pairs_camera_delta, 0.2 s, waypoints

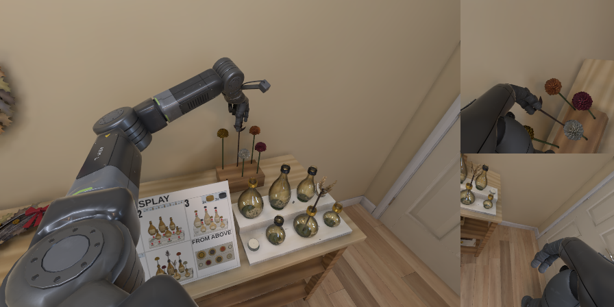R 533 241 59, 0 80 60, 30 -58 76, 43, tips 15 18 124, 24 76 126, 7 76 125, -10 40 66, -21 39 60. L 40 -114 716, 1 81 59, -30 57 -77, 64, tips 15 -8 124, 24 -86 125, 7 -86 126, -10 -40 66, -21 -39 60. Base. Head 43 37. Camera 1494, 0 -80 -60

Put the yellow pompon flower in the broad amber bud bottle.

R: position x=+0 y=+0 z=+0 grip=+1 thumb thumb_x=+0 thumb_y=+1 thumb_z=+0 index index_x=+0 index_y=-1 index_z=+0 ring ring_x=+0 ring_y=+0 ring_z=+0 little little_x=+0 little_y=+0 little_z=-1 | L: position x=-40 y=-26 z=+29 rotation rx=+0.5 ry=-1.8 rz=-0.9 grip=-1 thumb thumb_x=+0 thumb_y=+0 thumb_z=+0 index index_x=+0 index_y=+0 index_z=+0 middle middle_x=+0 middle_y=+0 middle_z=+0 ring ring_x=+0 ring_y=+0 ring_z=-1 little little_x=+0 little_y=+0 little_z=+0
